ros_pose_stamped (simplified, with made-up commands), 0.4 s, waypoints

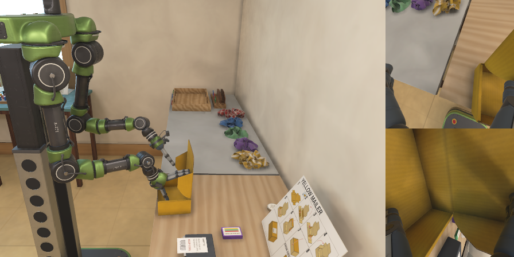R 537 -50 918, 88 6 -46, 46 3 89, 126, tips 0 -101 129, 12 102 128, -12 103 128. L 483 191 986, 62 30 -73, 23 -95 -19, 126, tips 0 103 126, 12 -100 130, -12 -103 128. Base. Camera 535 -1234 1739, 4 92 -39, 100 -3 3
right_pose: {position: {x: 0.5368, y: -0.0502, z: 0.9177}, orientation: {x: 0.583, y: 0.626, z: 0.380, w: 0.353}}
right_gripper: {position: 0.1261}
right_thumb: {thumb_x: 0.0000, thumb_y: -0.1008, thumb_z: 0.1294}
right_index: {index_x: 0.0115, index_y: 0.1025, index_z: 0.1284}
right_middle: {middle_x: -0.0115, middle_y: 0.1028, middle_z: 0.1285}
left_pose: {position: {x: 0.4825, y: 0.1912, z: 0.9864}, orientation: {x: -0.927, y: -0.077, z: -0.343, w: 0.131}}
left_gripper: {position: 0.1261}
left_thumb: {thumb_x: 0.0000, thumb_y: 0.1034, thumb_z: 0.1263}
left_index: {index_x: 0.0115, index_y: -0.1003, index_z: 0.1299}
left_middle: {middle_x: -0.0115, middle_y: -0.1025, middle_z: 0.1284}
base: {forward: 0.0000, left: 0.0000, turn_left: 0.000}

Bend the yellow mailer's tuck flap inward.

right_pose: {position: {x: 0.5347, y: -0.0519, z: 0.9094}, orientation: {x: 0.580, y: 0.618, z: 0.388, w: 0.362}}
right_thumb: {thumb_x: 0.0000, thumb_y: -0.1084, thumb_z: 0.1175}
right_index: {index_x: 0.0115, index_y: 0.1023, index_z: 0.1285}
right_middle: {middle_x: -0.0115, middle_y: 0.1022, middle_z: 0.1279}
left_pose: {position: {x: 0.4938, y: 0.1860, z: 1.0791}, orientation: {x: -0.938, y: -0.077, z: -0.309, w: 0.141}}
left_thumb: {thumb_x: 0.0000, thumb_y: 0.1024, thumb_z: 0.1263}
left_index: {index_x: 0.0115, index_y: -0.1029, index_z: 0.1285}
left_middle: {middle_x: -0.0115, middle_y: -0.1022, middle_z: 0.1278}
base: {forward: -0.0001, left: 0.0000, turn_left: 0.000}
